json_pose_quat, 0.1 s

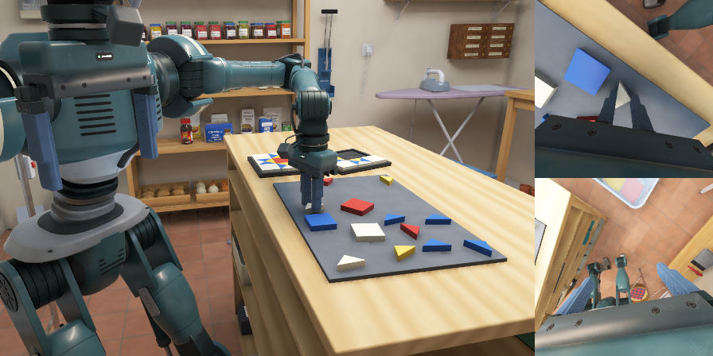R 355 -217 253, 0 0 -100, 0 -100 0, 110. L 359 271 31, 0 0 -100, -90 43 0, 25. Base. Camera 725 -475 376, -51 79 -33, 84 54 -2
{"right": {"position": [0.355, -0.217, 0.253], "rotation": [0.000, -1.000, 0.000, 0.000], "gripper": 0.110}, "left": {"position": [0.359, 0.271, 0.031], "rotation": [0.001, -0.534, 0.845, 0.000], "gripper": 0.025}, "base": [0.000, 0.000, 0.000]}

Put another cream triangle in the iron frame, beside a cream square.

{"left": {"position": [0.358, 0.283, 0.047], "rotation": [0.001, -0.552, 0.834, 0.000], "gripper": 0.018}}
